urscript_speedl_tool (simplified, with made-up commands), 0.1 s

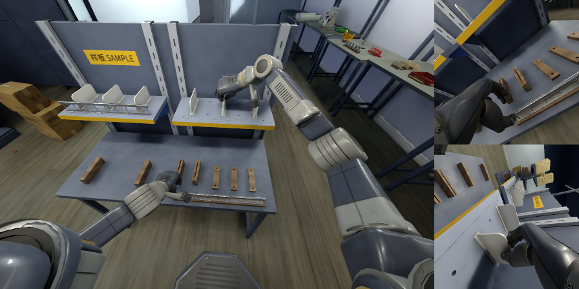R 33 349 598, -5 81 58, -100 -9 3, 0, tips 14 41 125, 24 55 125, 6 55 126, -10 43 56, -22 42 51. L -167 580 285, 1 100 10, -6 10 -99, 30, tips 15 -24 124, 24 -69 125, 6 -69 125, -10 -40 66, -21 -39 60. Base. Camera 685, 0 74 68, 100 0 0

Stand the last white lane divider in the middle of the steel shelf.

right: speedl(in_tool([0.009, -0.005, 0.014, 0.00, 0.00, 0.00]), a=5)
right: rq_move(255)
right: set_thumb([0.010, 0.058, -0.029])
right: set_index([0.002, -0.032, -0.015])
right: set_middle([0.003, -0.024, -0.018])
right: set_ring([0.000, 0.000, 0.000])
right: set_little([0.000, 0.000, 0.000])
left: speedl(in_tool([0.000, 0.000, 0.000, 0.00, 0.00, 0.00]), a=5)
left: rq_move(175)
left: set_thumb([0.000, 0.000, 0.000])
left: set_index([0.000, 0.000, 0.000])
left: set_middle([0.000, 0.000, 0.000])
left: set_ring([0.000, 0.000, 0.000])
left: set_little([0.000, 0.000, 0.000])
set_base([0.000, 0.000, 0.00])
